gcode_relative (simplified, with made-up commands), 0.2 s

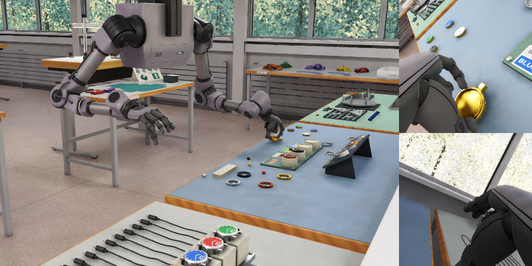R 363 -300 190, 61 13 -78, 79 -16 59, 96, tips 15 -12 123, 26 105 124, 5 106 125, -16 106 122, -40 102 103. L 292 477 17, 0 0 -100, 1 -100 0, 27, tips 15 -18 109, 24 -76 110, 5 -44 64, -12 -42 57, -27 -39 52. Base. Camera 1444 -1272 563, -66 71 -24, 73 68 1

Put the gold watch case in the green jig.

T2 G91 G1 X3.6 Y-1.8 Z20.8 A0.1 B0.0 C-3.0 S12.6
T2 M100 (middle) 0.0 -1.0 0.0
